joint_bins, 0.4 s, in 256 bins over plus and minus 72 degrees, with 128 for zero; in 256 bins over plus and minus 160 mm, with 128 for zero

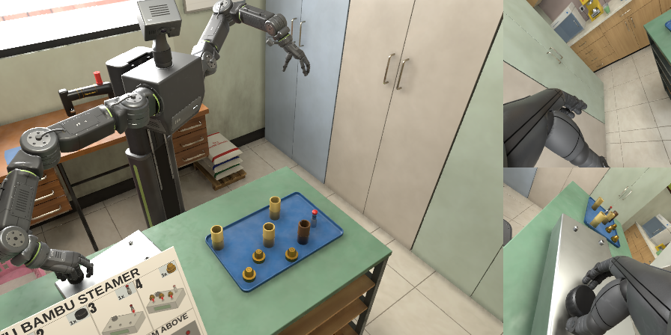R joints 77 110 -100 59 143 -80 -105, 205 -678 94, 0 0 -100, 74 67 0, 50, tips 13 8 104, 20 71 105, 5 71 105, -9 34 54, -18 33 49. L joints 26 118 -15 122 102 -54 27, 413 389 296, 0 0 -100, -100 0 0, 81, tips 13 10 103, 18 -89 104, 3 -90 105, -11 -90 102, -24 -88 86. Torso joints 734. Base. Camera 915 -991 929, -36 70 -62, 89 45 -2

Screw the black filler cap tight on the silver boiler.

127 128 128 128 129 128 128 148 128 131 128 128 125 128 128 125 128 128 127 129 128 128 129 128 128 128 128 128 128 128 255 128 128 128 128 128 128 128 128 128 128 128 128 128 128 128 128 128 128 128
